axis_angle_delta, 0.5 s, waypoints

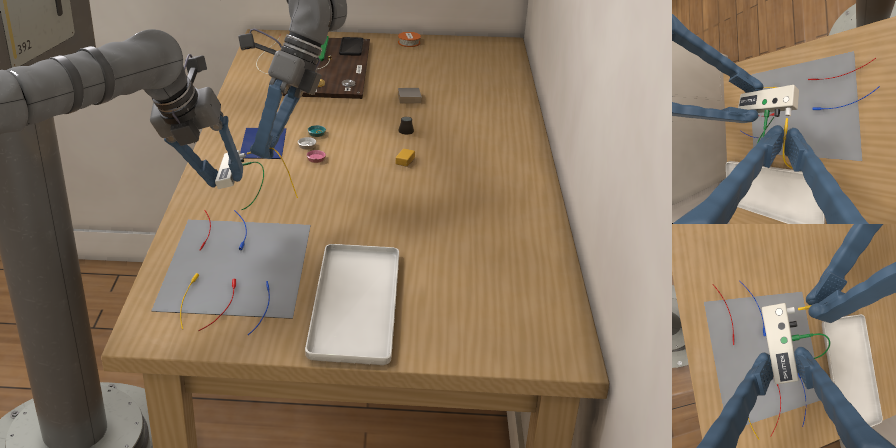R 501 -91 983, 20 39 -90, 91 26 31, 26. L 536 -17 997, -20 -49 -85, -5 87 -49, 2. Camera 1165 -1257 1722, -31 79 -53, 93 37 0

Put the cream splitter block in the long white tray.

right position: 0.0 0.0 0.0; gripper: 0.0
left position: -0.3 -0.1 -0.3; rotation: -0.30 0.94 0.15 2.7; gripper: 0.0
